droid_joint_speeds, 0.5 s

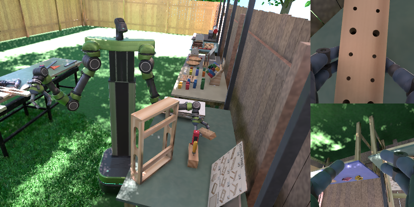R joints 53 27 129 38 -108 -153, 451 -474 1168, 39 41 -82, -77 63 -5, 55, tips 0 -37 145, 12 35 146, -12 36 147. L joints 82 11 90 47 -100 17, 299 728 875, 57 54 -62, 42 -84 -35, 53, tips 0 35 144, 12 -36 146, -12 -36 146. Torso joints 628. Base. Camera 1721 216 1867, -89 5 -46, 3 100 6

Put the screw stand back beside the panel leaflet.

[0.00, 0.00, 0.00, 0.00, 0.00, 0.00, 0.56, 0.000, 0.000, 0.000, 0.000, 0.000, 0.000, 0.000, 0.000, 0.000, -0.22, 0.06, -0.11, 0.05, 0.33, 0.79, 0.69, 0.000, 0.000, 0.000, 0.000, 0.000, 0.000, 0.000, 0.000, 0.000, 0.000, 0.000, 0.000, 0.000]
